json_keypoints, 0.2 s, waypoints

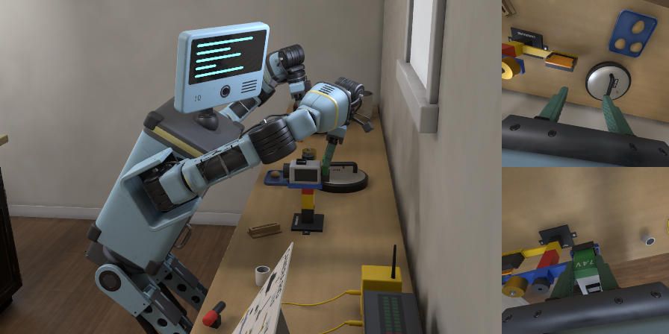R 496 -48 258, -26 -2 -96, 1 -100 2, 35. L 402 323 300, 21 -1 -98, -1 100 -1, 58. Base. Camera 553 -1615 792, -17 93 -33, 99 17 -3
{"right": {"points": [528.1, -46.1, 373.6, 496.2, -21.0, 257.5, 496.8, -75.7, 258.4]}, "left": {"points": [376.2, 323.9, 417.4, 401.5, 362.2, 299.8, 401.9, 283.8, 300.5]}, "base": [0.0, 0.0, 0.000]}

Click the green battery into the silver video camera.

{"right": {"points": [526.9, -57.2, 361.7, 495.9, -29.6, 247.1, 496.3, -73.1, 244.8]}, "left": {"points": [376.3, 323.8, 417.4, 401.6, 362.2, 299.8, 402.0, 283.7, 300.5]}, "base": [-0.1, 0.2, 0.000]}
